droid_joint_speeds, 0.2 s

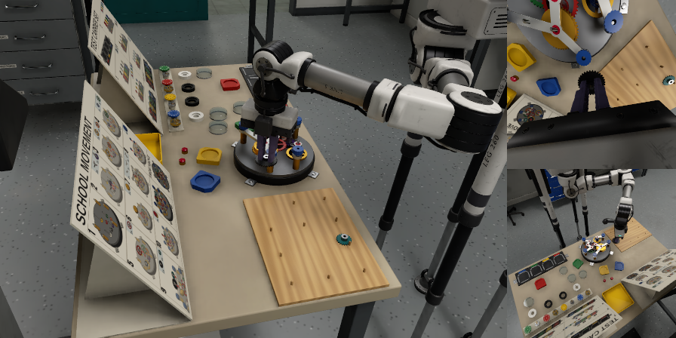R joints -70 97 83 115 80 93 79, 671 88 108, 0 0 -100, -82 57 0, 12. Torso joints 637. Base. Camera 920 881 702, -21 -77 -61, -97 24 4

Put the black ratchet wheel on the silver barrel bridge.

[0.31, 0.10, -0.09, 0.24, -0.14, -0.02, -0.57, 1.00, 0.000, 0.000, 0.000, 0.00]
